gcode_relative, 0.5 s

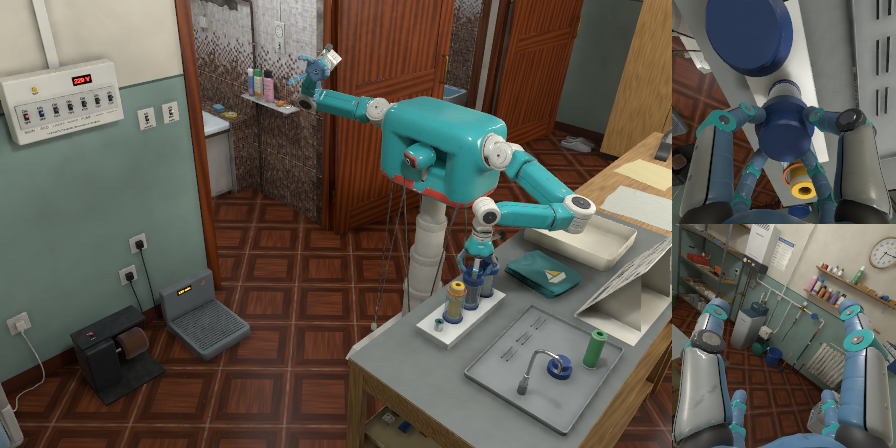R 413 -291 1446, 90 44 -7, 39 -86 -33, 126, tips 0 -73 123, 72 0 123, 0 72 123, -72 0 123. L 349 406 985, 0 -1 -100, -48 88 0, 53, tips 0 34 123, 33 0 123, 0 -33 123, -33 0 122. Base. Camera 1658 1071 1996, -61 -60 -52, -71 71 2

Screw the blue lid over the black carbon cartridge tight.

T2 G91 G1 X0.0 Y0.0 Z0.0 A0.0 B0.0 C0.0 S27.6
T2 M100 (thumb) 0.0 -18.0 -5.1
T2 M100 (index) -23.9 0.0 -8.1
T2 M100 (middle) 0.0 22.1 -7.5
T2 M100 (ring) 22.0 0.0 -7.2
